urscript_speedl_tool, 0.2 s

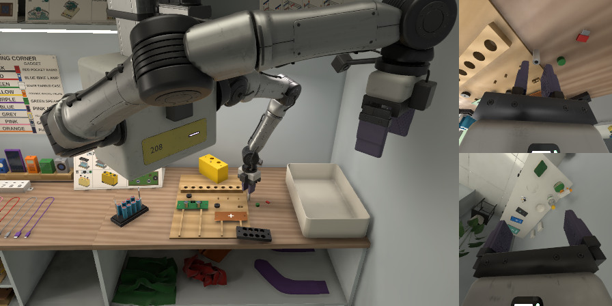R 246 220 482, 0 100 0, 69 0 72, 94. L 104 877 1304, 0 100 0, 73 0 -68, 25. Base. Camera 944, 1 47 88, 100 -2 0

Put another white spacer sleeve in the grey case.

speedl(in_tool([0.000, 0.000, 0.000, 0.00, 0.00, 0.00]), a=5) # right
rq_move(0) # right
speedl(in_tool([-0.002, 0.004, 0.062, 0.00, 0.00, 0.00]), a=5) # left
rq_move(187) # left
set_base([0.000, 0.000, 0.00])
